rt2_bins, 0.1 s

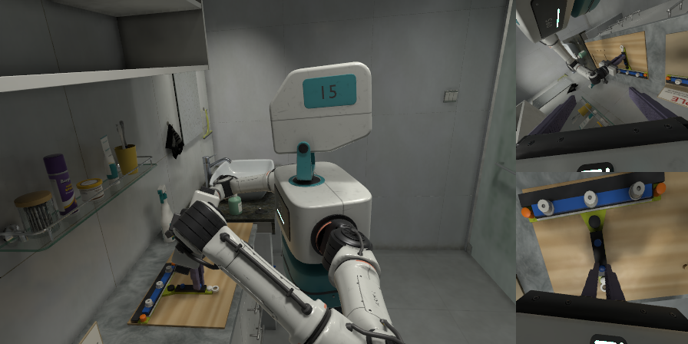R 428 -137 44, 2 0 -100, -51 -86 -1, 15. L 381 171 423, 16 -86 -48, 39 50 -77, 128. Base. Camera 296 805 765, -11 -94 -33, -99 13 -7

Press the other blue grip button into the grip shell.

0 128 129 128 128 128 128 239 128 128 128 128 128 128 0 128 128 128
